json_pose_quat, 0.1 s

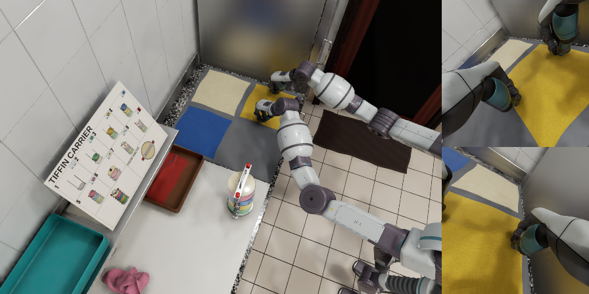R 993 -342 24, 0 0 -100, 100 -7 0, 0, tips 23 59 151, 30 72 153, 6 58 153. L 951 -154 27, 1 0 -100, -100 9 -1, 0, tips 18 -50 152, 29 -59 154, 6 -58 153. Base. Camera 495 832 1519, 30 -41 -86, -80 -60 0
{"right": {"position": [0.993, -0.342, 0.024], "rotation": [0.002, -0.730, -0.683, -0.001], "gripper": 0.000, "thumb": [0.023, 0.059, 0.151], "index": [0.030, 0.072, 0.153], "middle": [0.006, 0.058, 0.153]}, "left": {"position": [0.951, -0.154, 0.027], "rotation": [0.002, -0.674, 0.739, -0.004], "gripper": 0.000, "thumb": [0.018, -0.050, 0.152], "index": [0.029, -0.059, 0.154], "middle": [0.006, -0.058, 0.153]}, "base": [0.000, 0.000, 0.000]}

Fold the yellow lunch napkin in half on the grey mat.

{"right": {"position": [0.991, -0.343, 0.036], "rotation": [0.003, -0.727, -0.686, -0.005], "thumb": [0.024, 0.076, 0.143], "index": [0.030, 0.063, 0.150], "middle": [0.007, 0.053, 0.151]}, "left": {"position": [0.949, -0.154, 0.037], "thumb": [0.024, -0.070, 0.145], "index": [0.029, -0.045, 0.148], "middle": [0.007, -0.053, 0.151]}}
